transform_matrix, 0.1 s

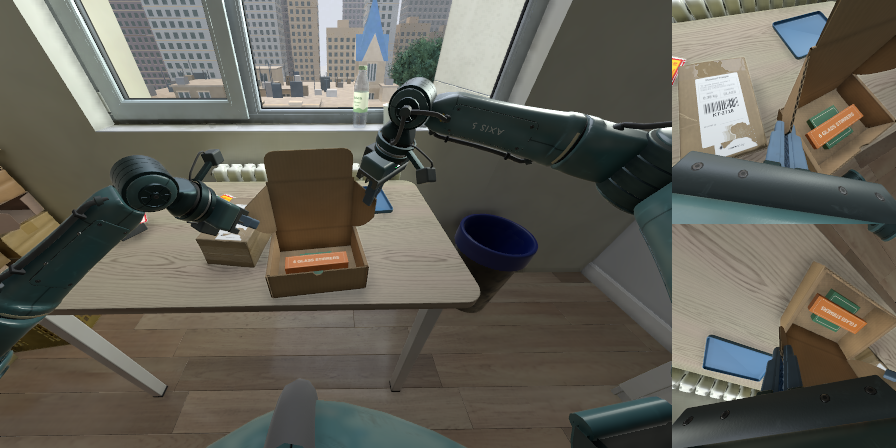R 534 -149 184, 26 17 -95, -64 77 -4, 2. L 531 118 147, 51 -42 -75, -66 -75 -3, 2. Base. Head -8 38. Camera 115 -12 448, 78 -11 -61, -14 -99 0
right matrix: -0.726 -0.638 0.258 0.534 -0.617 0.769 0.166 -0.149 -0.304 -0.038 -0.952 0.184; gripper: 0.002
left matrix: 0.547 -0.664 0.510 0.531 -0.514 -0.747 -0.421 0.118 0.661 -0.031 -0.750 0.147; gripper: 0.002
base: 0.000 0.000 0.000
head: -0.142 0.659

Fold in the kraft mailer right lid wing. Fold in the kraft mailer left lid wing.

right matrix: -0.809 -0.509 0.292 0.529 -0.491 0.860 0.138 -0.142 -0.322 -0.032 -0.946 0.183; gripper: 0.000
left matrix: 0.621 -0.539 0.569 0.524 -0.416 -0.842 -0.343 0.111 0.664 -0.024 -0.747 0.146; gripper: 0.000
